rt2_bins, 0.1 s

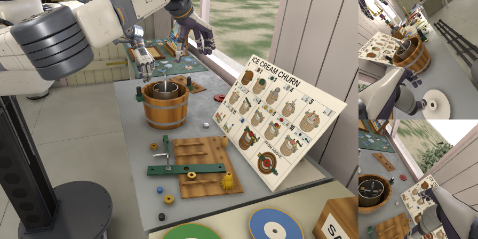R 600 -170 1113, 0 0 -100, 80 60 0, 96, tips 15 -12 123, 21 106 124, 4 106 125, -13 107 122, -28 104 102. L 457 226 886, 0 -1 -100, -38 92 -1, 39, tips 14 -20 124, 24 -74 125, 6 -74 125, -10 -40 66, -21 -39 59. Base. Camera 431 -895 1341, 15 83 -53, 98 -18 0

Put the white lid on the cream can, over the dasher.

0 128 128 128 128 128 128 0 128 128 128 128 128 128 128 128 128 128 128 128 128 128 128 128 132 116 128 128 128 153 128 128 128 128 128 128 128 128 128 128 128 128 128 128 128 128 128 128
